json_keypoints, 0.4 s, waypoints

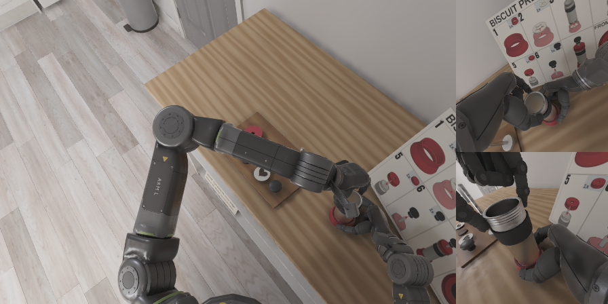R 554 127 883, -38 66 -64, 86 51 1, 57, tips 16 10 124, 24 80 126, 7 84 125, -10 43 56, -22 41 51. L 550 133 1001, -1 -17 -99, -100 4 0, 29, tips 16 -16 124, 15 -75 125, 6 -45 63, -10 -41 57, -22 -41 51. Base. Camera 224 -10 1804, 16 47 -87, 84 -52 -13
{"right": {"points": [600.1, 46.8, 959.5, 520.7, 106.9, 882.2, 587.3, 146.1, 882.9], "thumb": [16.0, 9.5, 124.4], "index": [24.4, 79.5, 125.6], "middle": [7.1, 84.1, 125.2], "ring": [-10.0, 43.0, 55.7], "little": [-21.8, 41.4, 51.2]}, "left": {"points": [551.3, 153.5, 1119.5, 525.8, 134.1, 1001.2, 574.9, 131.9, 1001.2], "thumb": [15.9, -15.8, 124.1], "index": [14.7, -75.0, 125.1], "middle": [6.3, -44.7, 63.2], "ring": [-9.8, -41.4, 56.8], "little": [-21.9, -41.4, 50.9]}, "base": [0.0, 0.0, 0.000]}

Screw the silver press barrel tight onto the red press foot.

{"right": {"points": [601.3, 46.4, 958.3, 527.7, 109.9, 881.2, 581.6, 141.4, 881.1], "thumb": [17.4, 39.9, 119.3], "index": [22.7, 64.5, 123.4], "middle": [6.3, 68.8, 122.0], "ring": [-10.1, 43.3, 55.3], "little": [-20.9, 40.1, 52.6]}, "left": {"points": [567.1, 149.9, 1118.8, 539.0, 145.3, 1001.0, 564.7, 121.8, 1000.9], "thumb": [16.5, -38.1, 119.6], "index": [18.0, -51.9, 119.7], "middle": [6.3, -44.8, 63.0], "ring": [-9.8, -42.3, 55.9], "little": [-21.6, -41.5, 50.6]}, "base": [0.2, -0.4, 0.000]}
